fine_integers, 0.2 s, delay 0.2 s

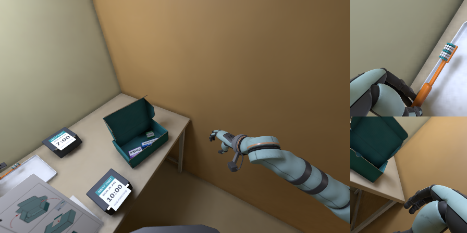R 418 -180 980, 22 9 -97, 89 38 24, 43, tips 12 11 104, 18 67 106, 3 67 106. L 339 764 854, -20 13 -97, -52 -85 0, 9, tips 13 -25 104, 18 -47 106, 3 -46 105. Base. Head -2 40. Camera 111 -1 1439, 72 -3 -69, -3 -100 0
41821,-17991,98047,16533,24912,3019,4337,1241,1118,10427,1781,6721,10568,336,6710,10559,33896,76422,85391,-29393,8278,3585,915,1275,-2471,10406,1758,-4652,10552,325,-4640,10533,0,0,0,-339,6954

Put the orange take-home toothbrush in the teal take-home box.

41840,-17987,98030,16543,24920,3035,4341,1277,1140,10488,1783,6769,10566,332,6727,10563,33898,76435,85562,-29412,8285,3611,0,1380,-3235,10220,1781,-4149,10339,340,-4388,10434,-3,7,3,-346,6957
